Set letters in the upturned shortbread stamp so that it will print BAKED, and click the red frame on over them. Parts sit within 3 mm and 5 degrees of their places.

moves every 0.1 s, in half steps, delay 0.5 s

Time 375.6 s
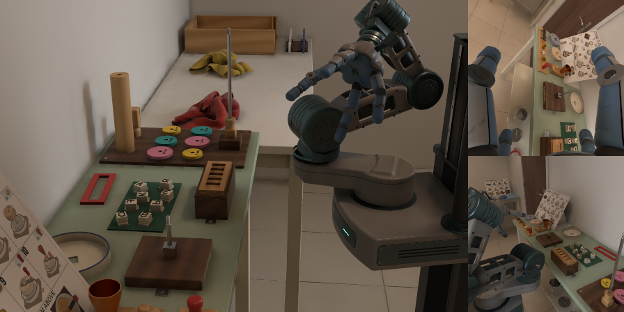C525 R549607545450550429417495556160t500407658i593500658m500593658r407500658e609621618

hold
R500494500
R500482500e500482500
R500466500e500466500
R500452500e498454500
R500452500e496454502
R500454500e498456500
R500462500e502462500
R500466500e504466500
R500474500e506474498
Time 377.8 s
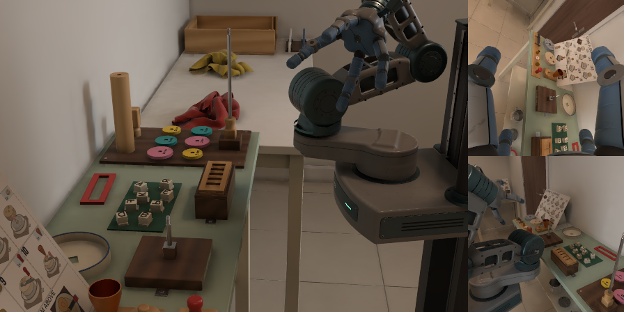C525 R549590545450550429417495556160t500407658i595500657m500593658r405500657e609604618

hold
Rt500502500m500498500
R484508507502502498500t500512500m500488500
R463520520506502494500
R438532533511506491500t500511499m500489499
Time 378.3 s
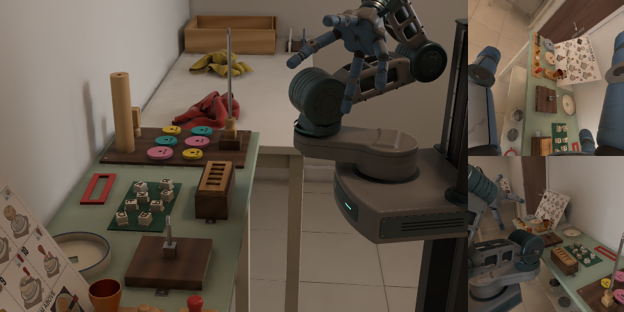C525 R549590545450550429417495556160t500407658i621500641m500593658r379500641e609604618

R422542542515510487500t500511499m500490499e516448499
R411548545519512485500t500512500m500489500e514428471
R407548547521514481500t500513500m500488500e495420454
R403550549523518479500t500513500m500488500
R403550547527520479500t500512500m500488500
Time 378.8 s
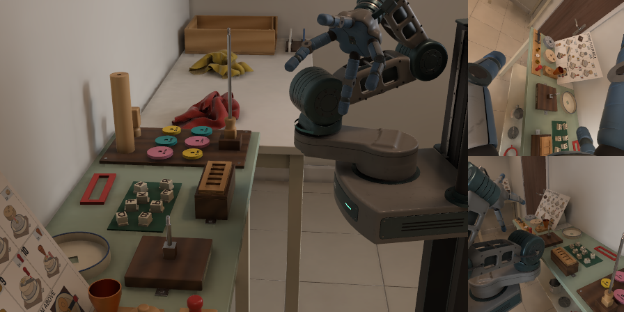C525 R544593547451553431417496556145t500418658i624500638m500582658r376500638e609601621

R403550547529520482500t500512500m500488500
R403548547529520482500t500512500m500488500
R403548547529522484500t500512500m500488500
R405548547529524486500t500512500m500488500
R405550545527522485500t500512500m500488500
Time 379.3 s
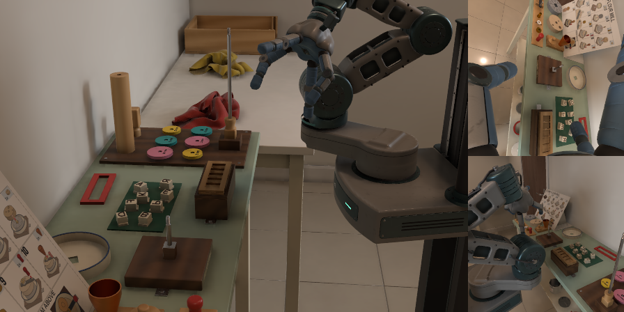C525 R520606560454573449424498565109t500438657i624500638m500566657r376500638e605582610

R407550547527520487500t500512500m500488500
R413548547525518491500t500505500m500488500
R422542542522516495500t500504500m500495500
R436534535516512499500m500494500
R450526527512508501500t500504499m500494498
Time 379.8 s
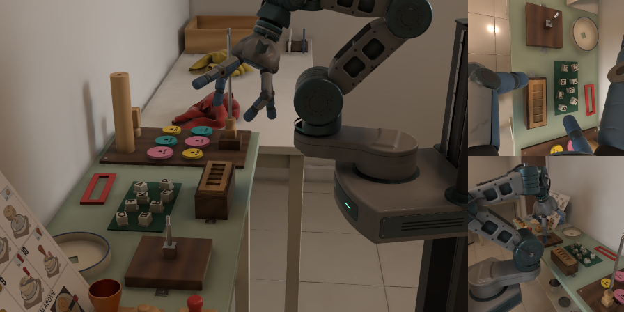C525 R495620573461589477436492576072t500457657i624500638m500548658r376500638e586568589

R469514516508506500500t500501500m500498500
Rm500499500
R496500500
hold
hold
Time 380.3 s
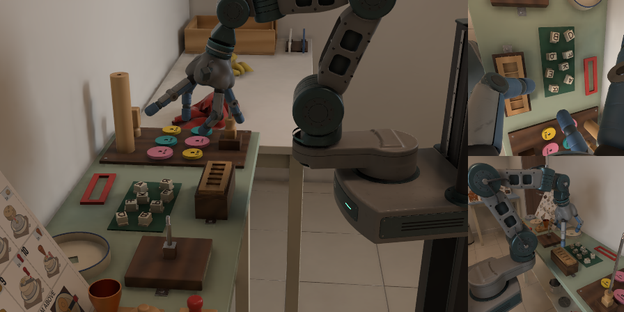C525 R475631584467594496445484582049t500467657i624500638m500535658r376500638e566558582

R488526499500488496500t500505500m500495500
R476556501501474490500
R462586504499456482500t500505500m500495500
R456600506497440478500t500501500m500499500
R454602505495436480500t500507497i499500501m500490496r501500501
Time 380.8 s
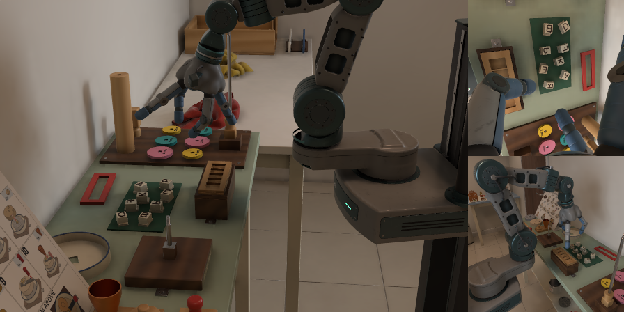C525 R472633585467594500446482582047t500467657i624500638m500533657r376500638e564557582

R458594504493444484500t500501500i500500499m500499500r500500499
R470576502495460490500t500506498i499500501m500491497r501500501
R480556501496476496500t500510496i494500505m500484493r506500505
R490528499t500498501i501500499m500503501r499500499
Ri502500498m500508504r498500498
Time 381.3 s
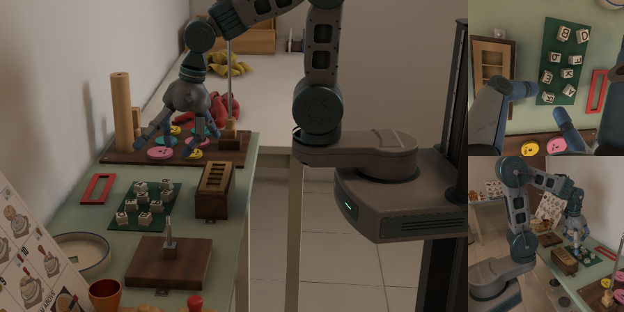C525 R464652586483598490419492557036t500473657i624500638m500528657r376500638e535555590

R500500502
hold
hold
R500516500
R500532500498498498500
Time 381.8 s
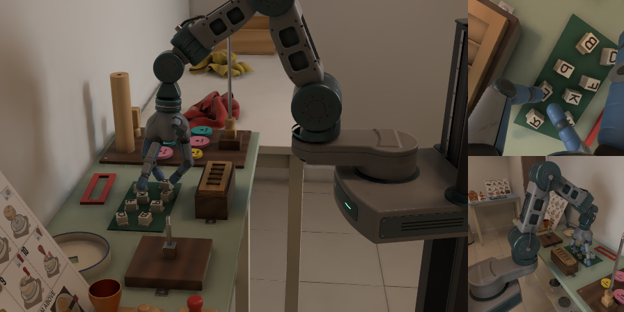C525 R458667586494598483406500534021t500479655i622500640m500519654r378500640e520560594

R500536500
R500530500500500500500t500504500m500495500
R502520500
R500512500t500505500m500494500
R500504500t500505500m500495500
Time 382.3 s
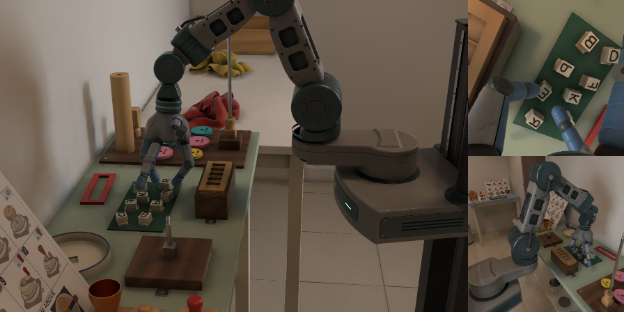C525 R458669586493598483406500535032t500474657i624500638m500526658r376500638e518561594

R500500500t500505500m500495500
Rt500502500m500497500
Rt500503498i499500501m500492496r501500501
Rt500508495i495500505m500486492r505500505
R500498500t500511494i493500506m500481489r507500506
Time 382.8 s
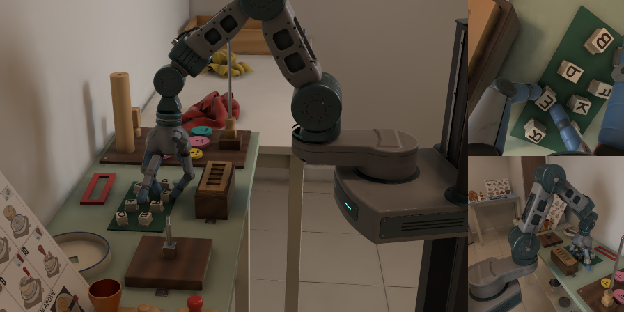C525 R458675586494598483406500534022t500479657i624500638m500520658r376500638e515562595

R500490500i493500506r507500506
R500482500t500511495i493500505m500483491r507500505
R500470500i493500505r507500505
R500462500i493500505r507500505
R500460500i493500505r507500505
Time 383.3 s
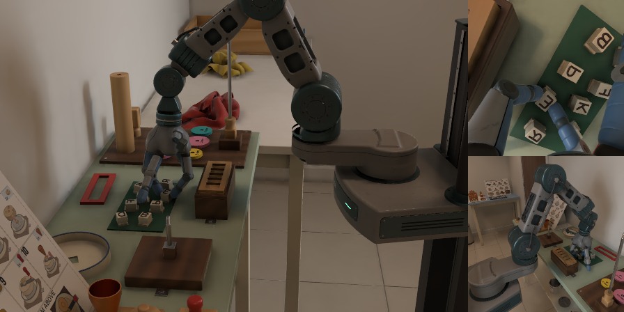C525 R458675586494598483406500534017t500481657i621500641m500517657r379500641e515562594

R500466500i493500505r507500505
R500480500i493500504r507500504
hold
hold
Ri497500501r503500501
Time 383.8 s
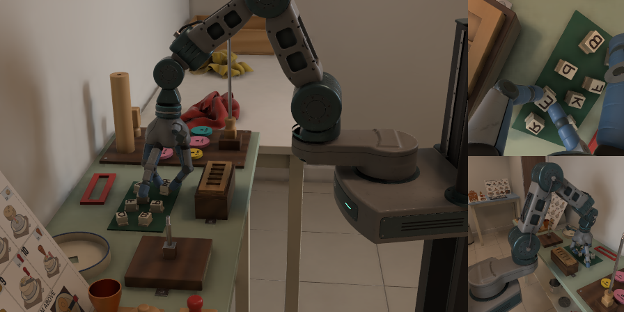C525 R458668586494598483406500534017t500482657i611500649m500517657r389500649e520560594

Ri496500502r504500502
R504488500502510502500
R510468499506526508500i496500502r504500502
R522454493507544512500
R541456488505562516500
R553466485501574514500
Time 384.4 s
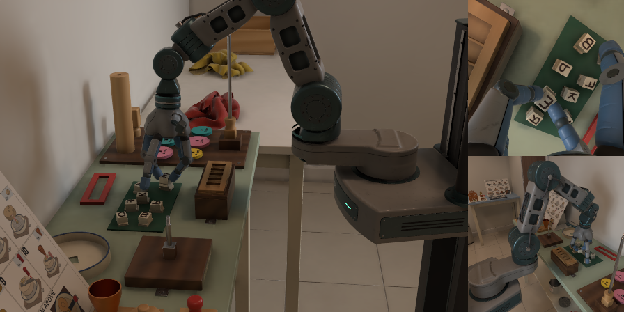C525 R458664586494598483406500534017t500482657i601500654m500517657r399500654e521559594

R559478485494578508500
R561488483488580499500
R563496485486582493500
R567498484487578489500
R569498482491570487500e553508477
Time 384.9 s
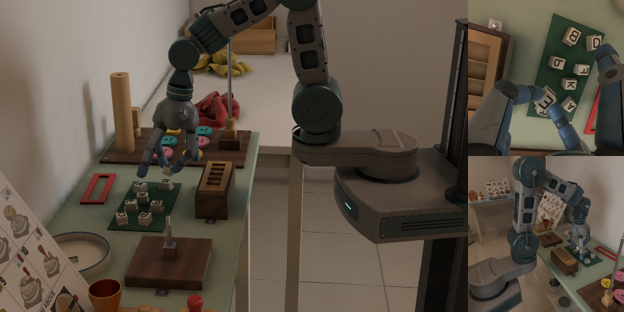C525 R464656585479597492426490567016t500482657i597500656m500517657r403500656e542555586

R557508485495552488500e535506476
R533526492498528492500e502498456
R512528497500510496500e485494451
R504516498e488494471
hold
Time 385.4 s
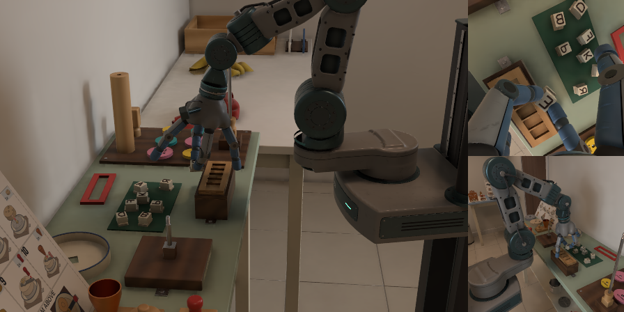C525 R481653580478598498490500599016t500482657i597500656m500517657r403500656e561556578

hold
hold
hold
R500500498
R498502498500500498500e492498492
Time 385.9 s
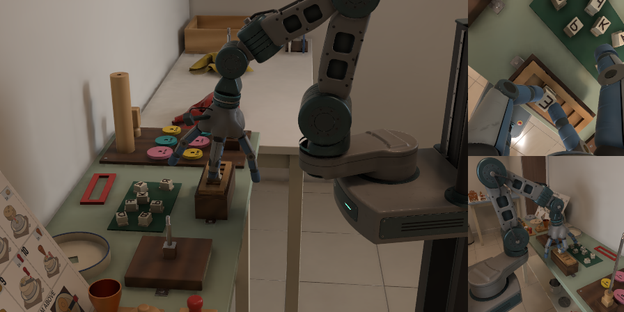C525 R488657579482598500508501600016t500482657i597500656m500517657r403500656e560555570

R498504498e489498489
R500504498e492498492
R500504500e494498492
R500506500e492498492
R498510500e492500494
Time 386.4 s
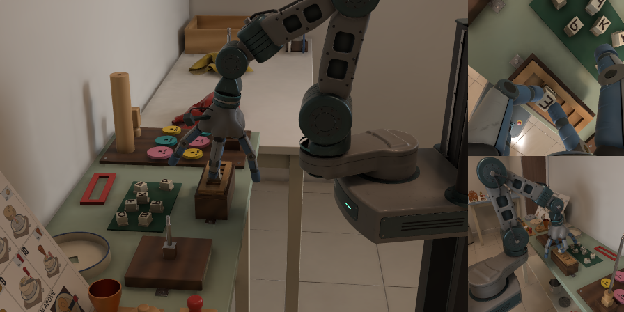C525 R488658579483598501508501600016t500482657i597500656m500517657r403500656e559555569

R500510500e492500494
hold
R500502500
hold
hold
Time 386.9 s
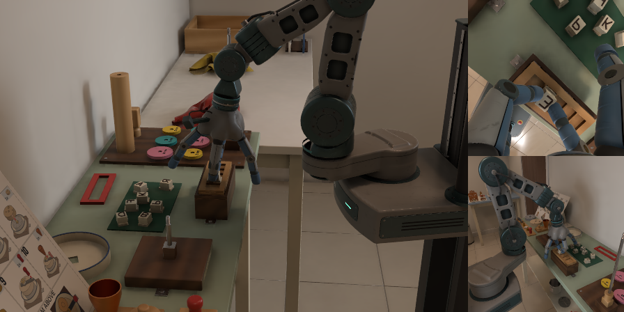C525 R487659578483599501508501600016t500482657i597500656m500517657r403500656e557555567

Rt500506498m500491496
Rt500500499m500499500
Rt500498500m500502500
Rt500496500m500504500
Rt500494500i508500496m500507499r492500496
Ri515500491m500507500r485500491
R500498500t500498500i520500487m500504500r480500487
Rt500500501i516500489r484500489
Ri512500491r488500491e498500492
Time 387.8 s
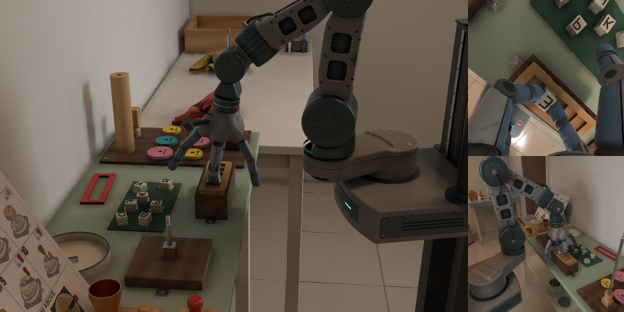C525 R487660578483599501508501600020t500480657i597500656m500519657r403500656e557555566

Ri508500494r493500494
Rr495500496
R500498500e499498490
R498486500t500498500i501500499m500502501e503498484
R492464496e513500481
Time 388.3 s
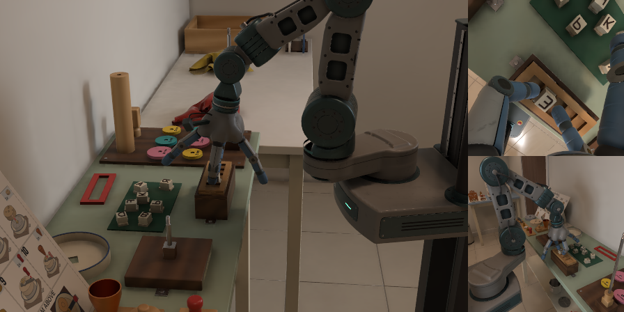C525 R487660579483599501508501600032t500475657i617500644m500525657r383500644e557555566

R469458488500494502500m500502500e501500490
R433470474500488506500
R406488465499482510500
R396496460499476512500
R396498458501474510500
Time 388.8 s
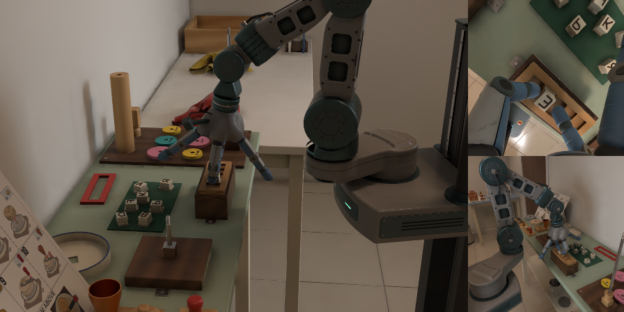C525 R487658578483599501508501600033t500474658i624500638m500526658r376500638e558555563

R394500458504472504500
R390506460506472494500
R390512460507474482500
R404530463507476476500
R427552472505480474500
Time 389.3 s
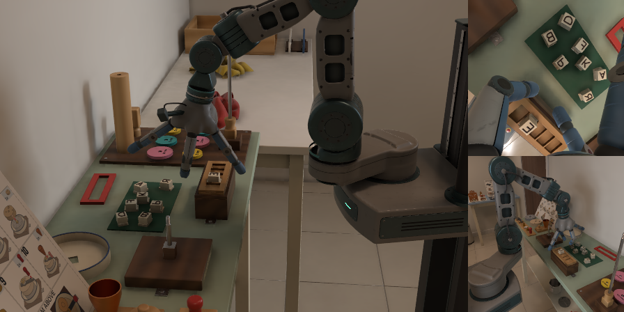C525 R467652570477597498493501600035t500473658i624500638m500527657r376500638e543555565

R455560483503486480500
R476554493501492488500
R492536498
R500516500500500500500
hold
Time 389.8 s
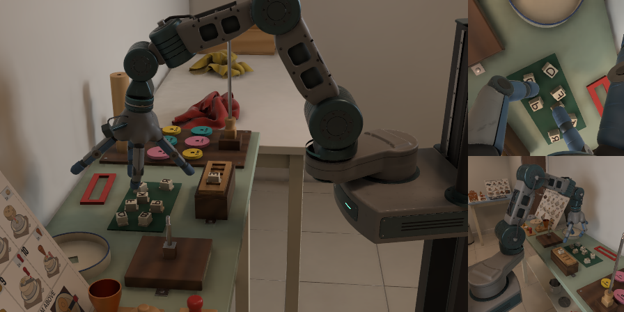C525 R440657560491600499470498595036t500473658i624500638m500527657r376500638e510568564

hold
hold
R498516500
R498532500
R500536500
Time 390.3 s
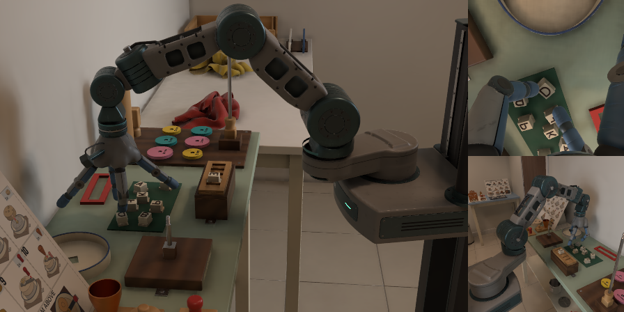C525 R436667558500600500465500594036t500473658i624500638m500527657r376500638e503575564

R500528502t500506500m500495500
R500520500
R500512500t500506500
R500504500t500506500m500495500
Rt500506500m500495500
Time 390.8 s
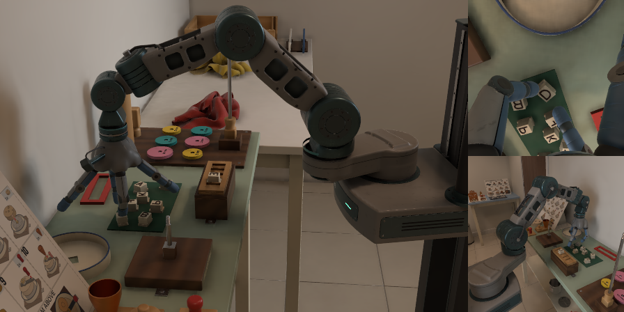C525 R436671558500600500465500594036t500473658i624500638m500527657r376500638e501576564

Rt500502499m500499499
Rt500505497i499500501m500492496r501500501
Rt500509494i496500504m500485492r504500504
Rt500512494i493500506m500481491r507500506
R500492500i493500506m500482491r507500506
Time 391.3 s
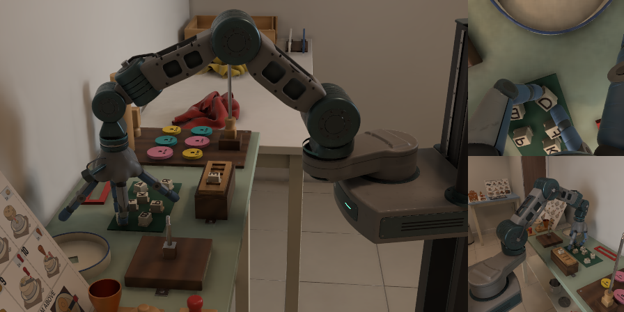C525 R436675558500600500465500594022t500481658i624500638m500522658r376500638e500577564

R500482500t500510495i493500505r507500505
R500468500i493500505r507500505
R500460500i493500505r507500505
R500460500i493500505r507500505
R500466500i493500505r507500505
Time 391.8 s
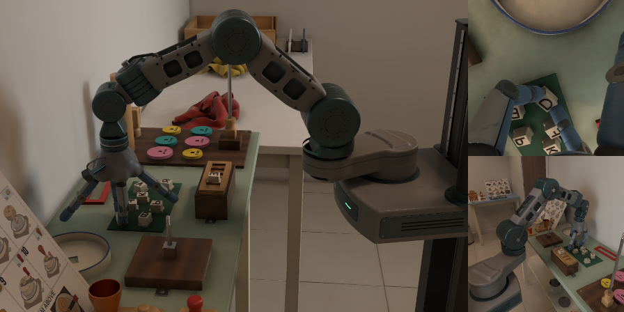C525 R436675558500600500465500594020t500483657i619500643m500521657r381500643e501577564

R500482500
R500494500i498500501m500482491r502500501
Ri502500499r498500499
hold
Ri500500499r500500499
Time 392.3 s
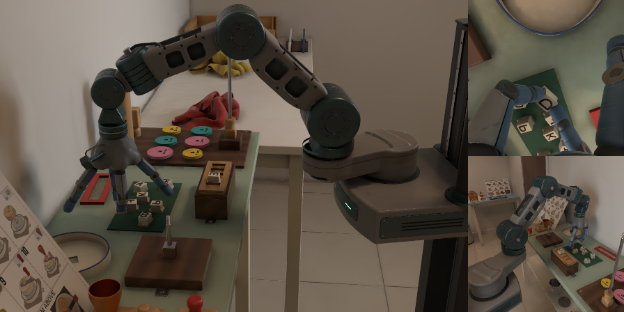C525 R436666558499600500465500594020t500483657i609500650m500521657r391500650e503574564

R504488500i501500499r499500499
R510464503500498500500i499500500r501500500
R532450508500486508500i495500503r505500503
R561448517497468520500
R587460523499450526500
R599480526504438528500
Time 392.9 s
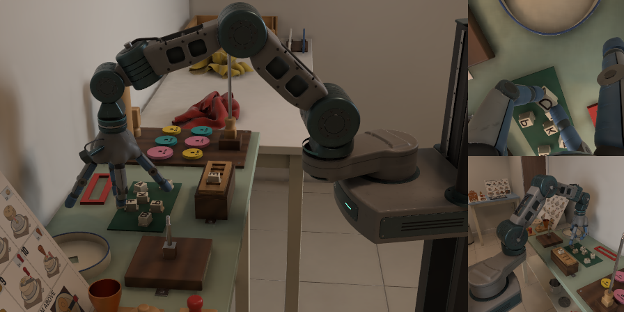C525 R436663558500600500465500594020t500483657i607500651m500521657r393500651e504574564

R601496526509432521500
R601500526514428509500
R597500527514428495500e576486504
R597500527517430481500
R593502523516438473500
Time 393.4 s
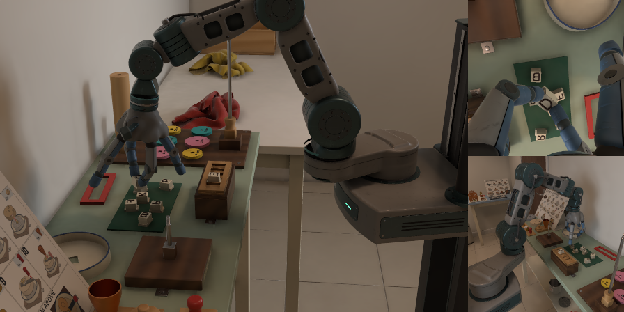C525 R452653563482598497437491577020t500483657i602500654m500521657r398500654e529558567

R587502523512450473500
R565510518507468480500
R534524510503486488500
R512528503
hold
